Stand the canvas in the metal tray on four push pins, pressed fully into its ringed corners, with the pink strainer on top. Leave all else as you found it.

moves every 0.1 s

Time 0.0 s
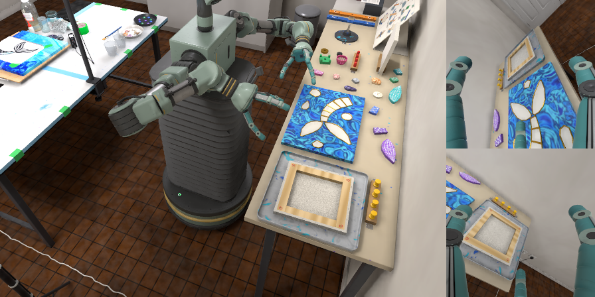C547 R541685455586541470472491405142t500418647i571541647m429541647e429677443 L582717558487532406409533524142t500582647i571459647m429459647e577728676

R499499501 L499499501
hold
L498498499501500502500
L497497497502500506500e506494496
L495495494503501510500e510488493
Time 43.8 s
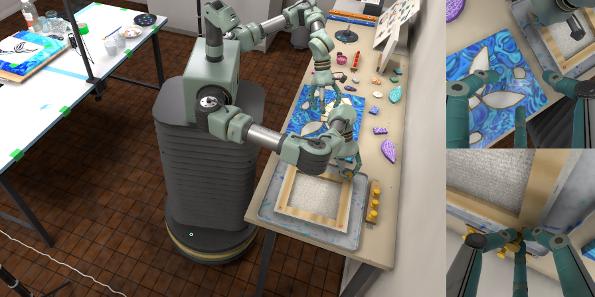C547 R617759455523590464559516579010t500485646i510505646m488506646e564693419 L600725512515588456463464415070t500543647i537478647m463478647e586674608

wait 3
R499499500
R499500500
hold
R499501500
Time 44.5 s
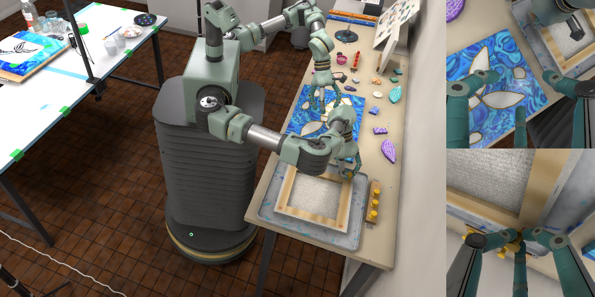C547 R617760455524590464559516579010t500485646i510505646m488506646e564693419 L600725512515588456463464415070t500543647i537478647m463478647e586674608

hold
R499501500
hold
R499501500
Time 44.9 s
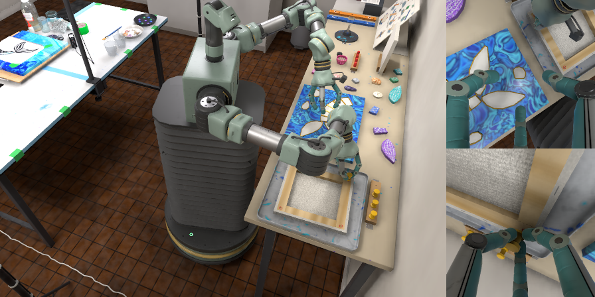C547 R617760455524590464559516579010t500485646i510505646m488506646e564694419 L600725512515588456463464415070t500543647i537478647m463478647e586674608

hold
R499500500
R499500501
R499501501
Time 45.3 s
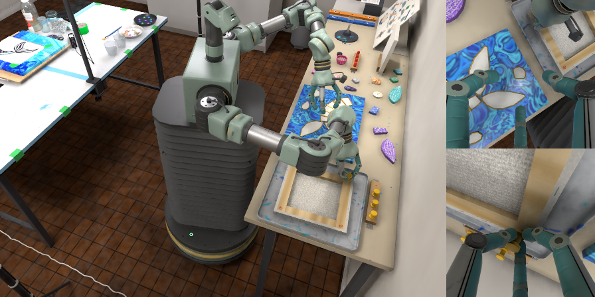C547 R618761455524590464559516579010t500485646i510505646m488506646e564694419 L600725512515588456463464415070t500543647i537478647m463478647e586674608

hold
R499501500
Rt499514493i495497498
R499499500t499515492i492495496m515486489
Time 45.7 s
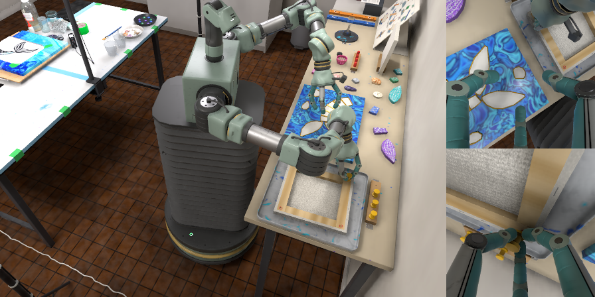C547 R618761455524590464560516579010t500485646i510505646m488506646e564694419 L599725512515588456463464415070t500543647i537478647m463478647e586674608

Rt499516491i491495495m516485488
Rt499516491i492495495
Rt499515492
Rt499514492m515485488
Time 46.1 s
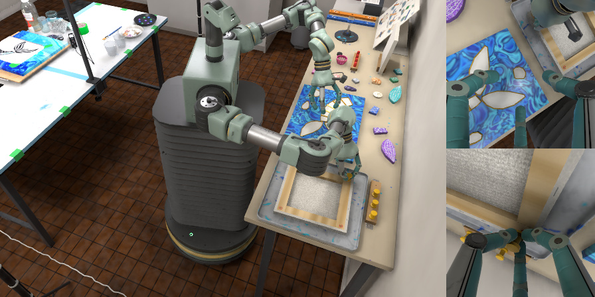C547 R618761455524590464559516579009t500486645i509505645m488506646e565694419 L600725512515588456463464415070t500543647i537478647m463478647e586674608

hold
Rt499514493i495496497m514486489
R499497500t499510495i499498499m511489492
R499494500t499511495
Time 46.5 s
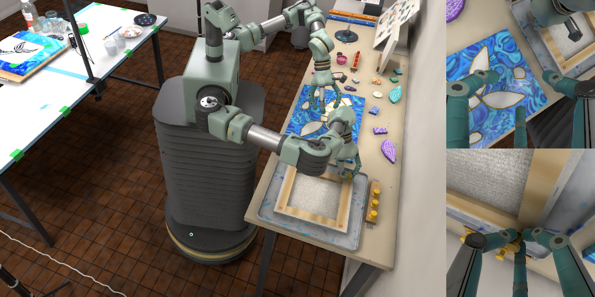C547 R618761455524590464559516579010t500486645i510505645m488506646e564694419 L600725512515588456463464415070t500543647i537478647m463478647e586674608

R499493500t499512494m511488491
Rt499512494
hold
hold
R502499502
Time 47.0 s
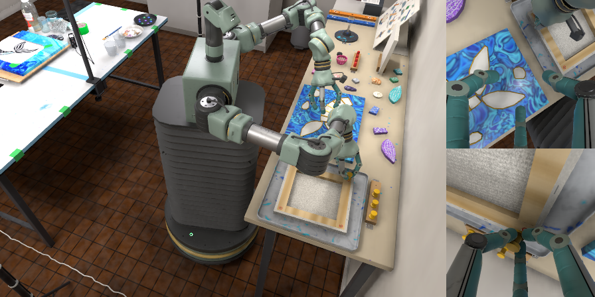C547 R618760455524590464559516579010t500486645i510505645m488506646e564693419 L600725512515588456463464415070t500543647i537478647m463478647e586674608

R505500503
R504502503
R502502502
R500503501
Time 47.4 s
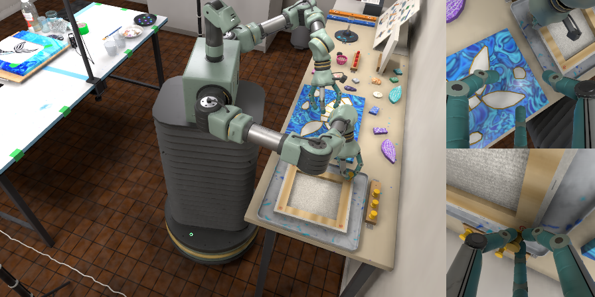C547 R619761456523590464560516579010t500486645i510505645m488506646e565694420 L600725512515588456463464415070t500543647i537478647m463478647e586674608

R499503501
R499503500
R499502500
R499501500
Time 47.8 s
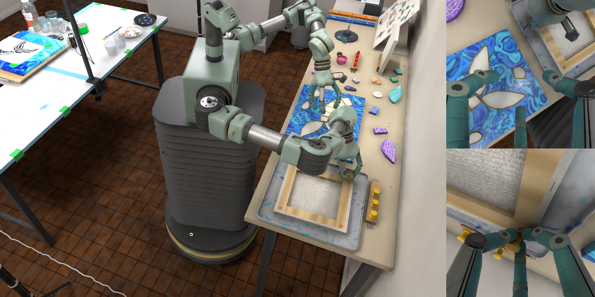C547 R619762456524590464559516579010t500486645i510505645m488506646e565695421 L599725512515588456463464415070t500543647i537478647m463478647e586674608

R499501500
Rt499513493i495497498m513487491
Rt499515492i493496496m514486489
Rt499516491i491495495m516485488
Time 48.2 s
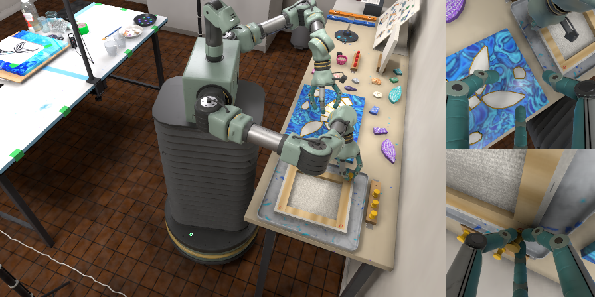C547 R619762456524590464559516579009t500486645i510505645m488506646e565695421 L599725512515588456463464415070t500543647i537478647m463478647e586674608

Rt499516492
Rt499508496i496498498m508492494
Rt500499500i501500500m501500500
R499499500t500498500i502501500m499501500
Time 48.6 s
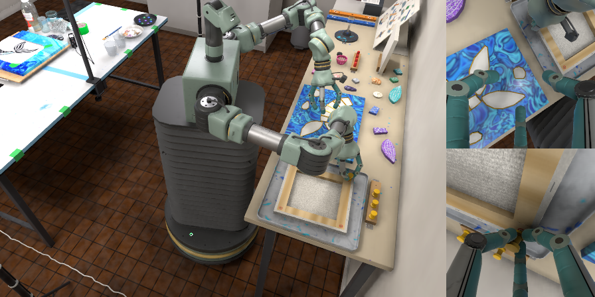C547 R619762456524590464559516579011t500485645i510506645m488507646e565695421 L599725512515588456463464415070t500543647i537478647m463478647e587674608

R499498500t500497500i503501500m498501500
R499497500t500497500i504502501m497501500
R499495500t500492500i510506501m492505500
Rt500492501m492505500
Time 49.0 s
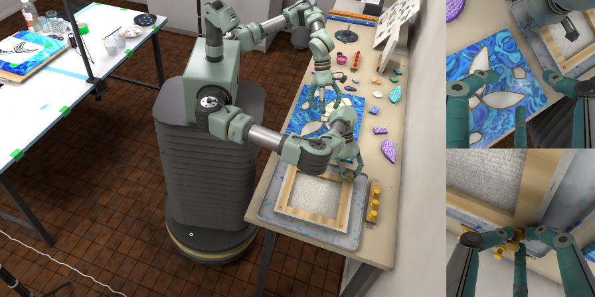C547 R619762456524590464559516579019t500481646i514508646m484508646e565695421 L600725512515588456463464415070t500543647i537478647m463478647e586674608

Rt500494501i508505501
hold
R499498500
hold
Ri501501500
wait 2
R499498499506498503500
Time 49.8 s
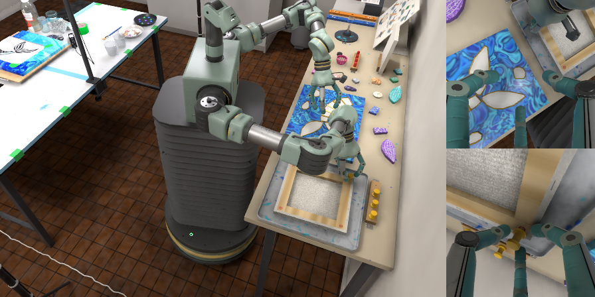C547 R619761456524590464559516579035t500475647i522513646m478512646e565694420 L600725512515588456463464415070t500543647i537478647m463478647e586674608

R500497497512497506500
R500497495517496508500
R500497494519495508500
R500497495519495508500
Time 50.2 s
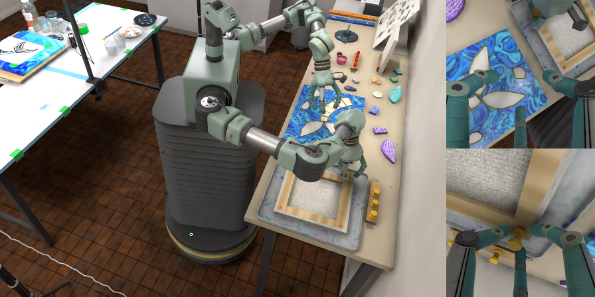C547 R619761455518596477556509582035t500475647i522513646m478512646e562697415 L600725512515588456463464415070t500543647i537478647m463478647e586674608

R500497495519495508500
R501497496519495509500
R501497496518495508500
R500497497513497506500
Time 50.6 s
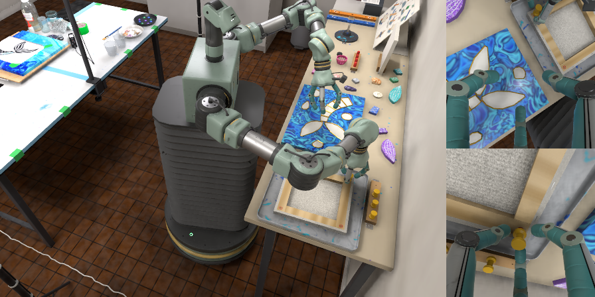C547 R619760454507600503550494586035t500475647i522513646m478512646e558700411 L600725512515588456463464415070t500543647i537478647m463478647e586674608

hold
hold
R499499501t500504500i497498500m503499500
Rt500505500i496498500m503498500
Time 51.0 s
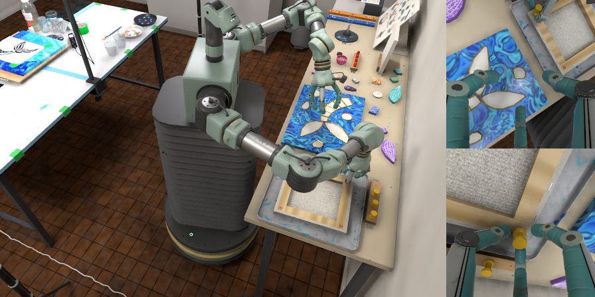C547 R619760454504600509549490587034t500475647i522513646m478512646e557701410 L600725512515588456463464415070t500543647i537478647m463478647e586674608

Rt500505500i496498500m503498500
Rt500505500i496498500m503498500
Rt500505500i496498500m503498500
Rt500505500i496498500m503498500
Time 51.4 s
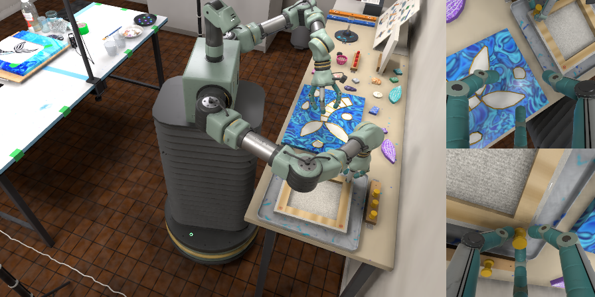C547 R620760454504600509549490586023t500482647i517510646m482510646e558701410 L600725512515588456463464415070t500543647i537478647m463478647e586674608

Rt500505500i496497500m504498500
Rt500505500i496497500
Rt500505500i496497500m504498500
Rt500505500i496498500m504498500
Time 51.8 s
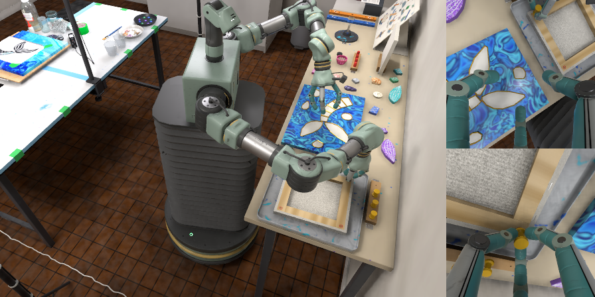C547 R620760454504600509549490586014t500487647i513507647m485509646e558701410 L600725512515588456463464415070t500543647i537478647m463478647e586674608

Rt500499500i496498500m499500500
Rt500501499i499499499m501499499
Rt500510495i488493493m513492493
Rt500520489i478487484m525486484
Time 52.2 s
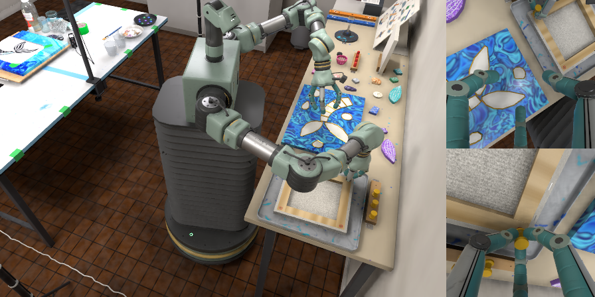C547 R620760454504600509549490586010t500489646i511506646m486508646e558701410 L600725512515588456463464415070t500543647i537478647m463478647e586674608

Rt500525484i471484477m530483477
Rm528484478
hold
hold
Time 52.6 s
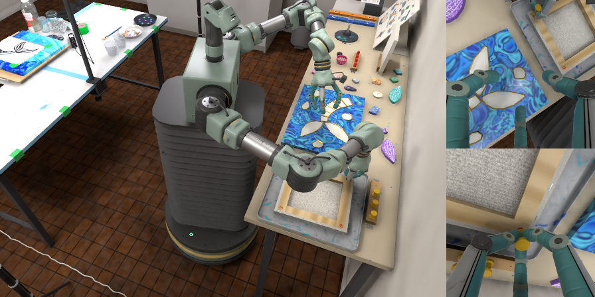C547 R620760454504600509549490586006t500491645i510506645m488507645e558701410 L600725512515588456463464415070t500543647i537478647m463478647e586674608

R499502500
R499506500
R499509500
R499510500
